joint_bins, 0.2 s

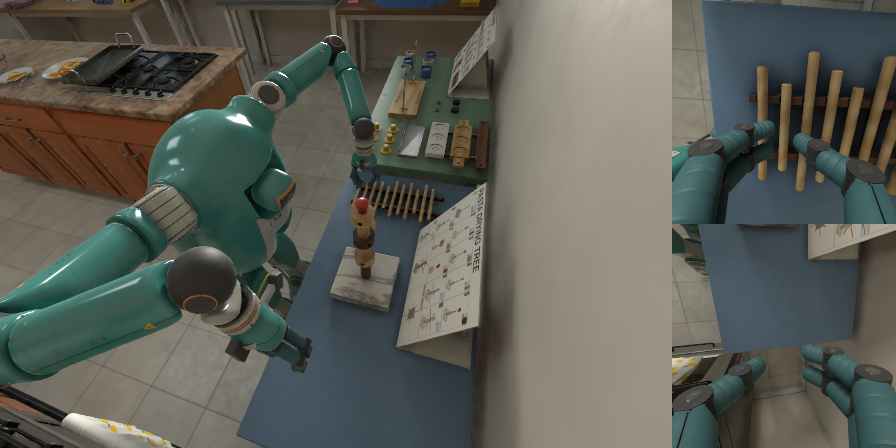R joints 133 108 -102 116 109 -92 33, 367 -401 380, 18 1 -98, 98 0 18, 34, tips 0 -26 146, 12 25 146, -12 25 147. L joints 66 92 -85 131 -105 61 59, 300 334 68, 0 -1 -100, 100 1 0, 17, tips 0 18 145, 12 -17 147, -12 -17 147. Torso joints 478. Base. Camera 549 -512 902, -27 58 -77, 95 31 -10

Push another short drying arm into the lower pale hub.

128 128 128 128 128 128 128 67 128 128 128 128 128 128 128 128 128 122 123 126 122 121 123 129 16 128 122 126 128 132 126 128 133 126 128 128 128 128
